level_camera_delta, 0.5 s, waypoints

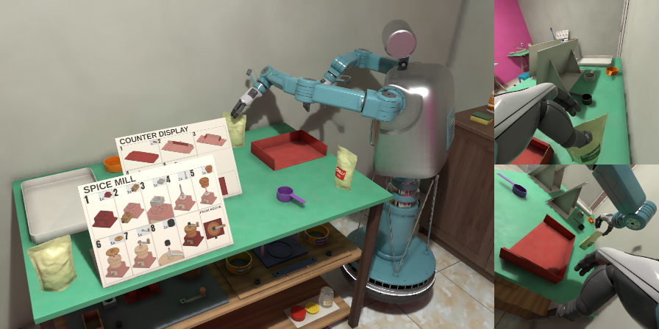R 341 773 1917, 0 100 0, -96 0 -28, 73, tips 15 3 124, 21 91 125, 4 90 126. L -35 767 1830, -52 84 18, 33 0 94, 43, tips 15 -18 124, 21 -75 125, 4 -76 125. Base. Camera 936, 1 49 87, 100 -2 0

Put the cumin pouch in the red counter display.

R500500500500500500499t500500500i500500500m500500500 L500544501500500500485t500493500i500509500m500510500 B500500500
